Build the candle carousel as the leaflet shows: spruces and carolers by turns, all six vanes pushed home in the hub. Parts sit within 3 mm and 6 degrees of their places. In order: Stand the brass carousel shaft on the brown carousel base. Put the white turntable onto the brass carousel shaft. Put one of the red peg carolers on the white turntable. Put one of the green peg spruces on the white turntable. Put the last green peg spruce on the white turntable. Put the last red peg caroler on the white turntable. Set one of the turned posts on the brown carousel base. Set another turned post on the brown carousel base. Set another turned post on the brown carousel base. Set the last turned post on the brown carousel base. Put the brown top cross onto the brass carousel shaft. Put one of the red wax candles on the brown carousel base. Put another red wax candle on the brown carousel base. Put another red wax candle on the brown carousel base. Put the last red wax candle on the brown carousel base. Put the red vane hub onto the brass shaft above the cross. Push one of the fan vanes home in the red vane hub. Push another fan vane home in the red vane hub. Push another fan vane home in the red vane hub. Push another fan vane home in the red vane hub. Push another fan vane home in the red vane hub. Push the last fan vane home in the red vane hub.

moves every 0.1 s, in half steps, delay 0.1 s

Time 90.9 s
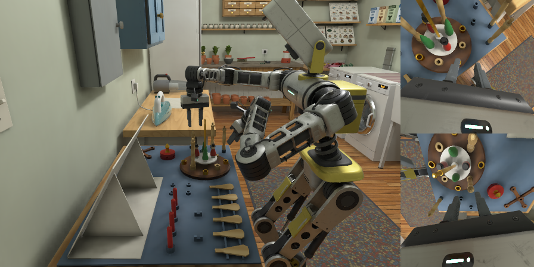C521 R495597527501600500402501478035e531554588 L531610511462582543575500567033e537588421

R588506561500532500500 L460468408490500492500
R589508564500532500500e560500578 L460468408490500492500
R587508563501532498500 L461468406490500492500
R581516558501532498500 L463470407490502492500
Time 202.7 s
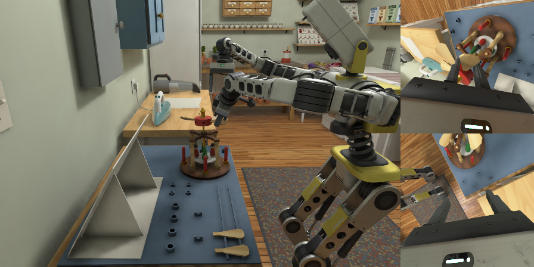C521 R522569567492594467403500525083e586549613 L516586506476581554470546417031e568538416

L504500517500464500500
L504500517500462500500
L504500519500462500500e504454534
L502500518500460500500e504454540
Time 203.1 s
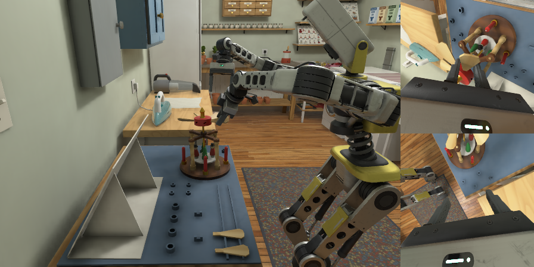C521 R522569567492594467403500525083e586549613 L517586510462581545493546412031e569530421

L499500519500460500500e501464543
L499500519500460500500
L497500518500460500500
L496500518500460500500
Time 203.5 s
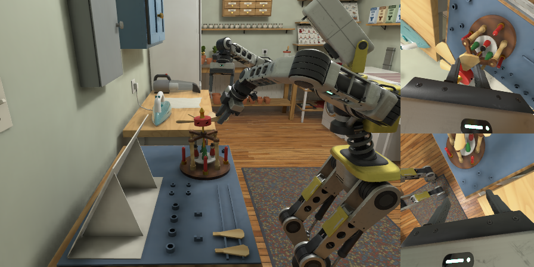C521 R522569567492594467403500525083e586549613 L517586513452581534516546413031e569525428

L496500518502460501500
L496500518502460501500
L494500517500462500500
L492500516500466500500
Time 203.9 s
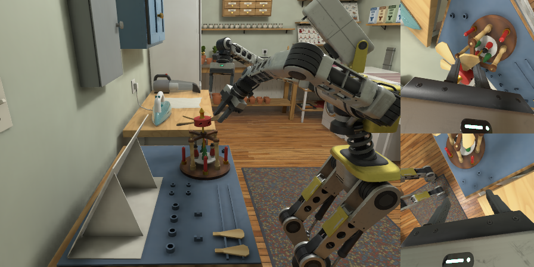C521 R522570567492594467403500525083e586549613 L515586517443581517543546423031e568521443

L493500512500474500500
L497500507500482500500
L499500504
L500500500500498500500
